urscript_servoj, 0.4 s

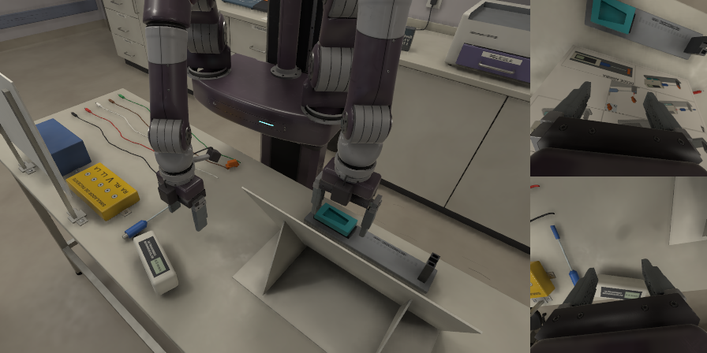R joints -32 38 24 91 1 28 35, 403 25 122, -2 -1 -100, 7 100 -1, 78. L joints 34 9 27 127 0 17 -34, 275 335 195, 0 0 -100, 0 100 0, 94. Torso joints 829. Base. Camera 730 437 683, -64 -40 -66, -55 83 3
servoj([-0.5529, 0.6609, 0.4217, 1.5899, 0.0123, 0.4894, 0.6106]) # right
rq_move(42) # right
servoj([0.5962, 0.1568, 0.4671, 2.2211, -0.0030, 0.2965, -0.5934]) # left
rq_move(0) # left
set_torso([0.829])
set_base([0.000, 0.000, 0.0000])

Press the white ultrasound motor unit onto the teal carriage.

servoj([-0.4920, 0.7545, 0.3863, 1.4723, 0.0057, 0.5352, 1.3198]) # right
set_base([0.000, 0.000, -0.0003])
